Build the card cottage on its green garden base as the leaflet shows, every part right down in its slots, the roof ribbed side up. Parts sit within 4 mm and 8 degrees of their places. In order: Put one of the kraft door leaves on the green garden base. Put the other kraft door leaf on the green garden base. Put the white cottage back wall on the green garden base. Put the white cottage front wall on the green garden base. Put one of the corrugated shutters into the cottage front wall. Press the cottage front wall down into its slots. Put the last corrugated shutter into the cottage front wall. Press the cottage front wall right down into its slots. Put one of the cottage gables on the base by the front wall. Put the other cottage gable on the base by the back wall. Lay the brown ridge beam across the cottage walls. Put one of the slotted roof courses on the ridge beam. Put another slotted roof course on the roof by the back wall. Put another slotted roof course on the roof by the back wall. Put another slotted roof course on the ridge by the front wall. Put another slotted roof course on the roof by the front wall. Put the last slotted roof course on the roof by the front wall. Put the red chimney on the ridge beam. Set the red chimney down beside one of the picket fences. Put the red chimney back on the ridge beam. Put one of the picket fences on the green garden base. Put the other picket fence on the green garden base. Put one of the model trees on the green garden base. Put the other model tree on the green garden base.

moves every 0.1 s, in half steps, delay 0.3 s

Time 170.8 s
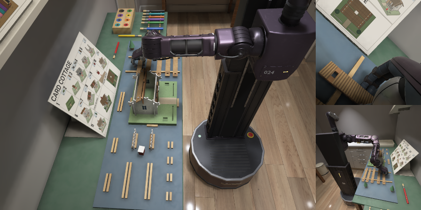C553 R466715481501600500400501506022t512521605i520556606m506556606r492534555l482533550e492639425

R502478498r500500498l500500498
R502470498
R502470498i499493498r500500498l501501498
hold
R502490498r499500498l500500498
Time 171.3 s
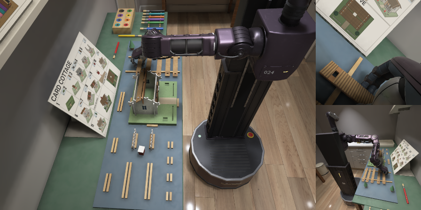C553 R466711481500600500400500506022t512522605i520556606m505556605r492534552l482533546e492636424

hold
Rr500500498l500500498
hold
R502492498
R502480498r500501499l500501500
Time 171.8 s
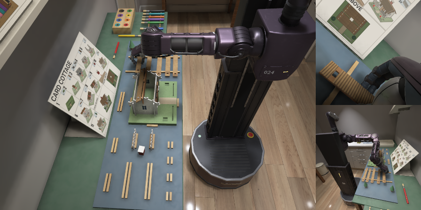C553 R466709481501600500400501506021t512522605i520556606m505556605r492534549l482534543e492635424

R501456494500500498500
R502428486499500496500e500450478
R498408466500500490500e504430461
R492404442501500482500e511410445
R486416417497500472500r499501499
R485434401496500464500
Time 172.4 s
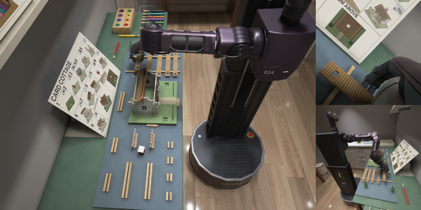C553 R466699480502600500400502506021t512522605i520556606m505556605r492535548l482535543e492625420

R484452391497500460500
R482466383499500458500
R482476381497500458500
R482480381497500458500
R482482383497500460500
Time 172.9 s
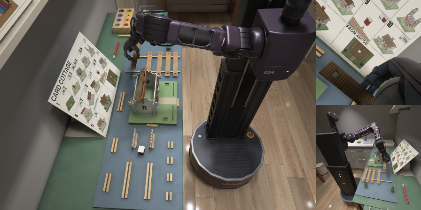C553 R464683458528596498404528506021t512522605i520556606m505556605r491536547l482535543e498605404

R487486385497500460500
R492494390496502462500e502514477
R500504403496502464500e499514492
R509514419497502472500e496508501
R518524438498500478500e496508501
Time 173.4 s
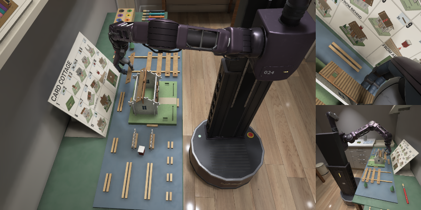C553 R460679433556583497417556505021t512522605i520556606m505556605r491536547l482535543e501604394

R523530458498500486500
R523530478
R517522491
R510510496
R506502499500500500500
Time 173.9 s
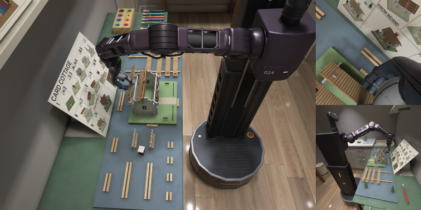C553 R463682414573568496432573505021t512522605i520556606m505556605r491536547l482535543e501606391

hold
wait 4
R502500502
hold
hold
Rt500512497m501495499
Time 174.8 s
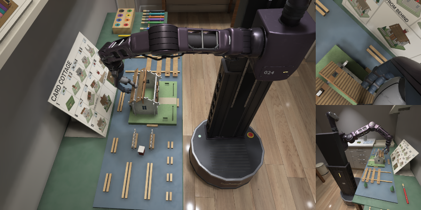C553 R465685413574567495433574505021t512522605i520556606m505556605r491536547l482535543e502607391

hold
hold
R504502499
R506504499
R506506499500500498500
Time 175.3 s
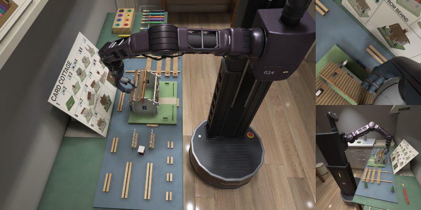C553 R465686413574567495433574505021t511522605i520556606m506557606r491536547l482535543e501607391

R508506499
R508506499t503511497m499494498
R506504499
hold
hold
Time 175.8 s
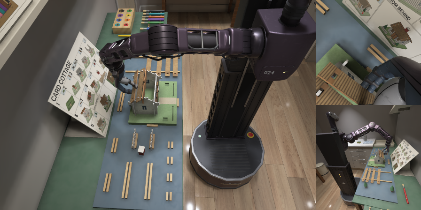C553 R466687413574567495434575505021t511522605i520556606m506557606r491536547l482535543e501607391

R504500499
hold
hold
hold
R498492500500504502500
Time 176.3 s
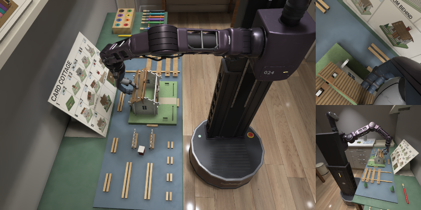C553 R466688413574567495434575505022t512522604i520555605m506556606r491536547l482535543e501607391

R496488501503506504500
R496488501
hold
hold
hold
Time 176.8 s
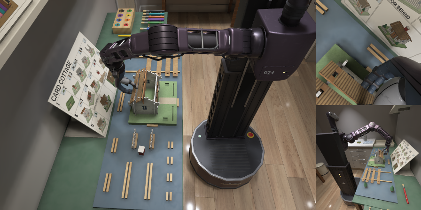C553 R466686413573568494433574507022t512522604i520555605m506556606r491536547l482535543e502607390

R502496500
R500494500
hold
hold
hold
R504500499502496502500
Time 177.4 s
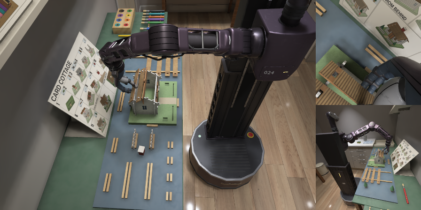C553 R465685413573568494433574507022t512522604i520555605m506556606r491536547l482535543e502606391

R504502497504492501500
R504502497
R504500497502498500500
hold
hold
hold
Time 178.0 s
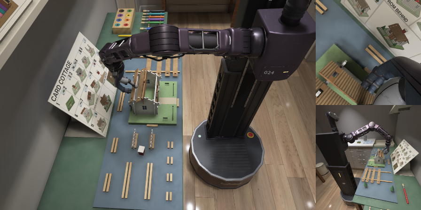C553 R465686413573568498432573506022t512522604i520555605m506556606r491536547l482535543e502606390

R504502499
R506504501
R508506501
R508506499
R506504499
R504504499
hold
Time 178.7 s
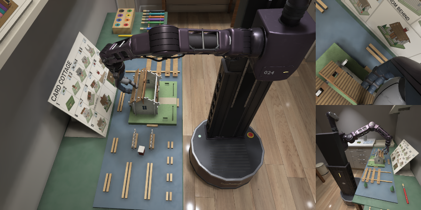C553 R466687413573568498432573507022t512522604i520555605m506556606r491536547l482535543e502606389

R504500499
hold
hold
hold
R500498500t501506499i500497499m500497499
R500496500t500501500i500499500m500499500
